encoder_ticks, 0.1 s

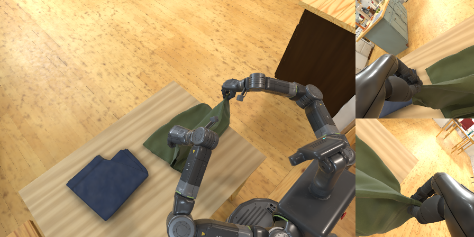R joints 97 42 -62 96 60 -83 40, 635 -192 907, 6 1 -100, 99 15 6, 0, tips 14 38 124, 21 49 125, 5 48 125, -13 47 122, -28 49 109. L joints 114 41 -70 103 61 -99 64, 593 188 994, 12 3 -99, -98 -18 -12, 0, tips 15 -44 124, 22 -52 126, 4 -51 124, -13 -47 122, -28 -49 109. Torso joints 134. Base. Camera 229 533 1965, 39 -37 -85, -69 -72 -1
3156,2528,1341,3141,2735,1106,2499,0,14,38,124,21,49,125,5,48,125,-13,47,122,-28,49,109,3346,2512,1252,3216,2744,926,2775,0,15,-44,124,22,-52,126,4,-51,124,-13,-47,122,-28,-49,109,134,0,0,2048

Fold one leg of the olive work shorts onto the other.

3154,2514,1336,3113,2734,1111,2486,0,22,80,98,17,24,111,5,35,118,-13,46,122,-28,49,109,3327,2503,1244,3180,2730,949,2760,0,22,-85,98,18,-25,112,5,-42,120,-13,-47,122,-28,-49,109,134,0,0,2048
